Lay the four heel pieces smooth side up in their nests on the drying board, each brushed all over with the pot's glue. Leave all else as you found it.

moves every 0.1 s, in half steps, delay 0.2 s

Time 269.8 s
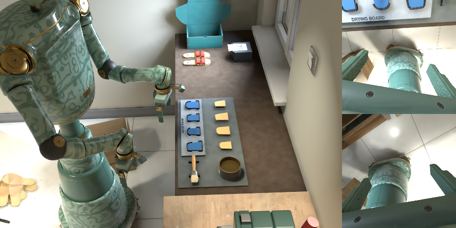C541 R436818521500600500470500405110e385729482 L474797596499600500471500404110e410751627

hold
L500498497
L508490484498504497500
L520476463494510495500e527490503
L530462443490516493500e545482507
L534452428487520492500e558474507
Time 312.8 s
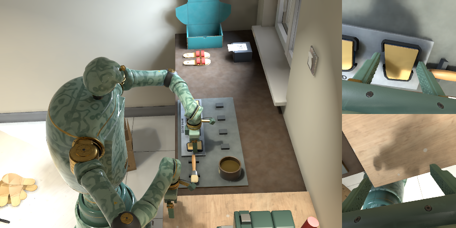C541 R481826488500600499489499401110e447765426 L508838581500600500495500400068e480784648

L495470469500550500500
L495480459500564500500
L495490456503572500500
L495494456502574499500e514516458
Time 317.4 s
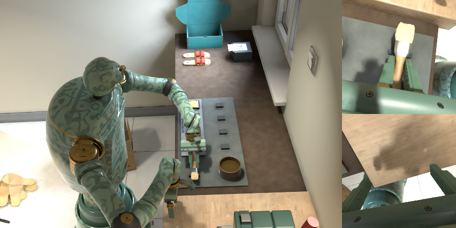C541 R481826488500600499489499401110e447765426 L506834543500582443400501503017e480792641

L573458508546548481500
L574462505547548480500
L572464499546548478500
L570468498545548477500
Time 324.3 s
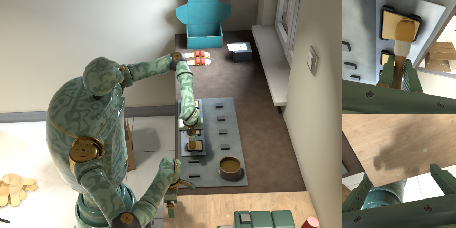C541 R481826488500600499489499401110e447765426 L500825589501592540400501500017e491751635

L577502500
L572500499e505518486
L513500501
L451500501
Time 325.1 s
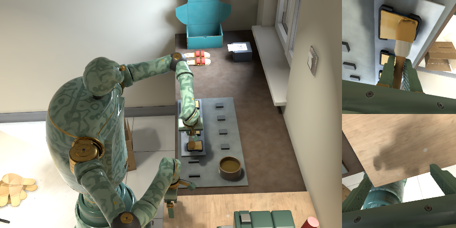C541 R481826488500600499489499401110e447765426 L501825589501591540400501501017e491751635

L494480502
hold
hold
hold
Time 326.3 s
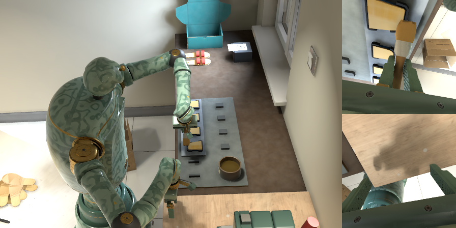C541 R481826488500600499489499401110e447765426 L497822593500591542400500500017e490748638

L506516515503500500500
L535510507e501520502
L564502503
L578502502
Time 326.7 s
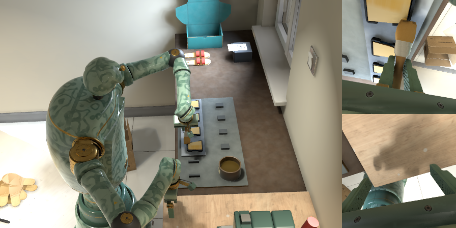C541 R481826488500600499489499401110e447765426 L499825597500590544400500501017e489749640

L571500502
L514500502
L453500500
L420500499
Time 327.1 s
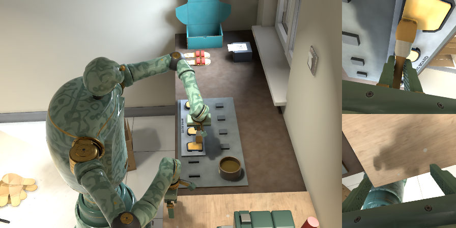C541 R481826488500600499489499401110e447765426 L513825598499590544400499500017e490753638

L424500499
L484500499
L548500502
L578500502
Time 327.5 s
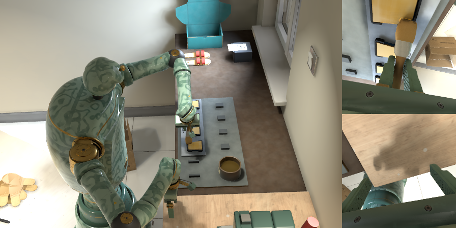C541 R481826488500600499489499401110e447765426 L501825597501590544400501500017e489750640

L577498503
L548486502
L521472495e500492497
L513456471
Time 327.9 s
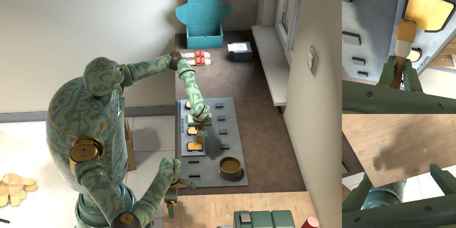C541 R481826488500600499489499401110e447765426 L515825598499590544400499500017e490752638

L518448444
L522456432
L520472436
L512486462
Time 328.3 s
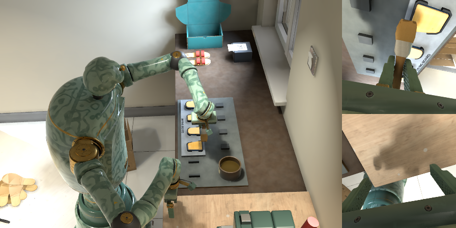C541 R481826488500600499489499401110e447765426 L519815589500590544400500500017e492748632

hold
hold
hold
hold
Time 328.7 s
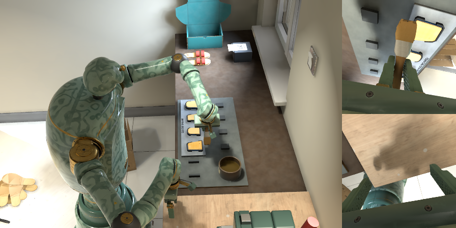C541 R481826488500600499489499401110e447765426 L521813583500590544400500500017e493745623

hold
hold
hold
hold
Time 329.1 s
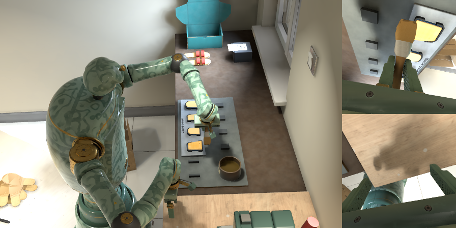C541 R481826488500600499489499401110e447765426 L521813583500590544400500500017e493745623

L511498492500514500500
L526498481498530501500
L543498468496548501500
L558498454494564502500
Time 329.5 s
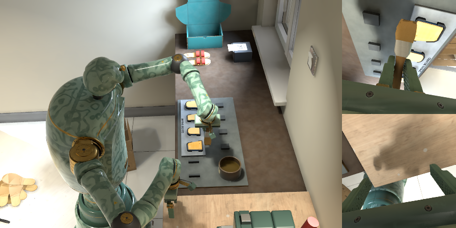C541 R481826488500600499489499401110e447765426 L523813581503590544400500508017e494746622

L561498445494572502500
L564498438496572501500
L567498423494570499500
L572498409494564499500
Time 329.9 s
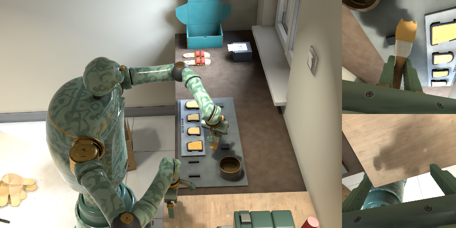C541 R481826488500600499489499401110e447765426 L538813569522592532419498559017e495757616

L568502407497550500500
L555510417499534498500
L534532442499520496500
L515552469499510496500
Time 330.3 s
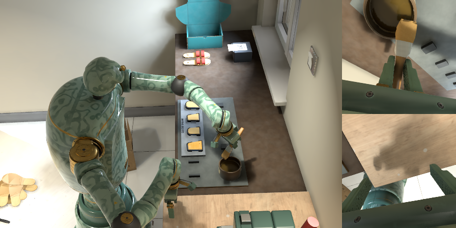C541 R481826488500600499489499401110e447765426 L551813552530593521445499583017e494763603

L503552488
L499538496
L501520502
L505504504
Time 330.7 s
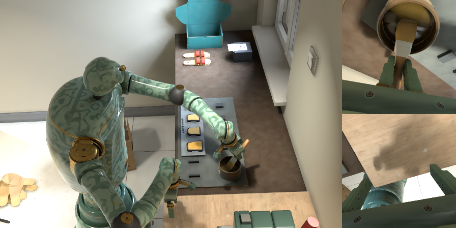C541 R481826488500600499489499401110e447765426 L554824546532593519450500587017e492768593

L505498504
L505496504
L502484503
L498468501
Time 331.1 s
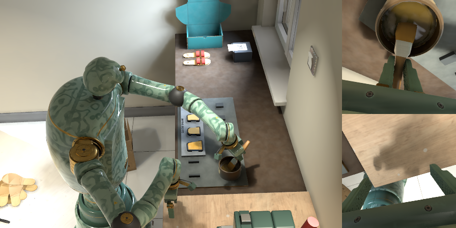C541 R481826488500600499489499401110e447765426 L555825547533593519450500587017e491769592

L494450505500498500500
L488440514500496500500
L478458544500486500500
L467482574500476500500
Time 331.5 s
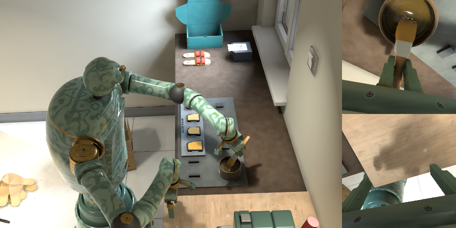C541 R481826488500600499489499401110e447765426 L555817548533593519450500586017e492766594

L458498598501464502500e508490596
L449506612503456500500e504482599
L442512620504446499500
L437518623506438501500
